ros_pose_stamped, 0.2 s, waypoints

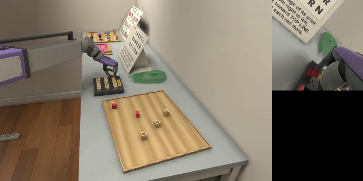R 771 435 863, 4 -4 -100, 94 -34 5, 0, tips 16 35 122, 15 66 123, 7 32 73, -8 29 67, -17 31 59. Base. Camera 329 -473 1385, 47 70 -53, 83 -55 1
pose: {position: {x: 0.7708, y: 0.4353, z: 0.8632}, orientation: {x: 0.818, y: 0.574, z: 0.006, w: 0.028}}
gripper: {position: 0.0000}
thumb: {thumb_x: 0.0155, thumb_y: 0.0350, thumb_z: 0.1220}
index: {index_x: 0.0154, index_y: 0.0656, index_z: 0.1227}
middle: {middle_x: 0.0068, middle_y: 0.0324, middle_z: 0.0732}
ring: {ring_x: -0.0078, ring_y: 0.0289, ring_z: 0.0666}
little: {little_x: -0.0166, little_y: 0.0307, little_z: 0.0586}
base: {forward: 0.0000, left: 0.0000, turn_left: 0.000}

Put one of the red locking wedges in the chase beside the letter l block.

pose: {position: {x: 0.7717, y: 0.4341, z: 0.8616}, orientation: {x: 0.818, y: 0.574, z: -0.002, w: 0.015}}
thumb: {thumb_x: 0.0162, thumb_y: 0.0426, thumb_z: 0.1200}
index: {index_x: 0.0162, index_y: 0.0590, index_z: 0.1218}
middle: {middle_x: 0.0067, middle_y: 0.0321, middle_z: 0.0733}
ring: {ring_x: -0.0081, ring_y: 0.0290, ring_z: 0.0648}
little: {little_x: -0.0165, little_y: 0.0312, little_z: 0.0602}
